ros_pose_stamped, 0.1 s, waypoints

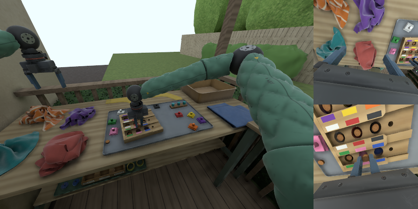R 633 18 873, 0 0 -100, 23 -97 0, 21. L 739 451 1107, 0 0 -100, 0 -100 0, 110. Camera 145 -11 1314, 84 -14 -53, -16 -99 0
right_pose: {position: {x: 0.6326, y: 0.0184, z: 0.8727}, orientation: {x: 0.993, y: 0.116, z: -0.001, w: 0.002}}
right_gripper: {position: 0.0212}
left_pose: {position: {x: 0.7390, y: 0.4513, z: 1.1070}, orientation: {x: 1.000, y: 0.000, z: -0.001, w: 0.000}}
left_gripper: {position: 0.1100}

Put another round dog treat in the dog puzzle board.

right_pose: {position: {x: 0.6272, y: 0.0251, z: 0.8653}, orientation: {x: 0.993, y: 0.118, z: -0.001, w: -0.002}}
right_gripper: {position: 0.0210}
left_pose: {position: {x: 0.7396, y: 0.4508, z: 1.1069}, orientation: {x: 1.000, y: 0.000, z: 0.000, w: 0.000}}
